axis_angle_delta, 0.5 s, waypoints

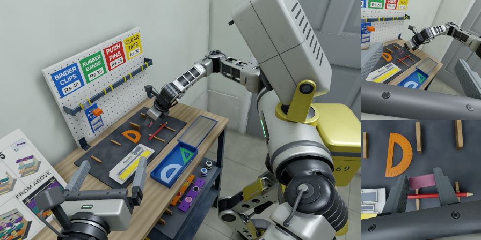R 522 -253 85, 54 -19 -82, -32 -95 0, 38. L 448 221 363, 5 -100 -7, -99 -6 11, 110. Base. Camera 265 491 712, 12 -76 -63, -99 -11 -5

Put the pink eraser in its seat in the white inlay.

right position: -0.1 13.8 0.2; rotation: -0.01 0.00 -1.00 7.8; gripper: 3.5
left position: 0.0 0.0 0.0
base: 0.0 0.0 0.0
